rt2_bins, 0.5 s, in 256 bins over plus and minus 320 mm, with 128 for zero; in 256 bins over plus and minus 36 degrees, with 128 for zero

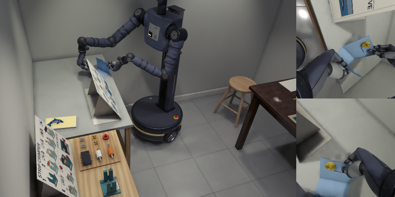R 625 -200 89, -43 26 -86, 89 -2 -45, 0, tips 15 39 124, 17 51 125, 6 45 63, -10 43 56, -22 42 51. L 468 -148 100, 27 -96 -11, -38 -21 90, 0, tips 13 -38 124, 17 -48 125, 6 -45 63, -10 -43 56, -22 -42 51. Base. Camera 1489 1488 1257, -53 -58 -62, -76 64 5

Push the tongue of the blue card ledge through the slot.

0 128 128 128 128 128 128 254 128 128 128 128 128 128 128 128 128 128 128 128 128 128 128 127 128 126 125 146 129 255 128 128 128 128 127 128 128 128 128 128 128 128 128 128 128 128 128 128
